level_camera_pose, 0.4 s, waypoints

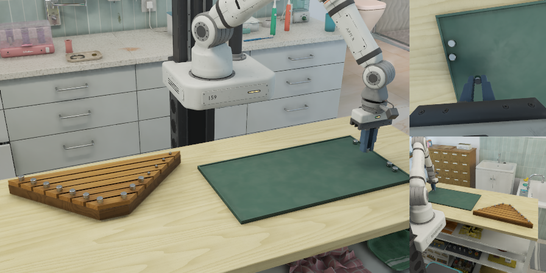R 481 687 1306, 0 100 -1, -94 0 -35, 14. Base. Camera 746, 0 45 89, 100 -1 0
R620672576500600499406500465014 B500500500

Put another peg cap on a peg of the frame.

R582665568500600500406500465000
